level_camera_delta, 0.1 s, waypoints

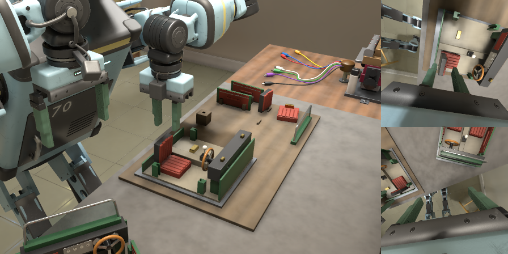R -191 372 623, 0 100 0, -62 0 -78, 110. L -42 475 818, 1 100 0, 88 -1 -48, 36. Base. Camera 609, 1 51 86, 100 -2 0

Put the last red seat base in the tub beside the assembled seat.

R501500500 L583501567500499501502 B500500500
